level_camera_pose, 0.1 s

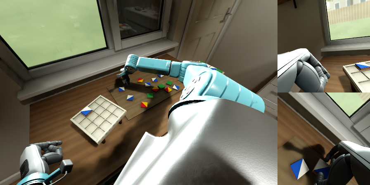R -91 502 577, 1 100 -1, -46 2 89, 20, tips 17 22 106, 17 70 108, 6 43 69. L -280 402 132, 1 77 64, 89 29 -36, 0, tips 21 -44 80, 18 -47 124, 6 -43 74. Base. Head -57 47. Camera 1338, 0 73 69, 100 0 0
R477625394501600499454502589020t500500500i500500500m500500500 L430601283501577564589529464000t500500500i500500500m500500500 B500500500 E500500

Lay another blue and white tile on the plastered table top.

R471617383501600499445502584005t500505499i501493498m500500497 Lt501499500
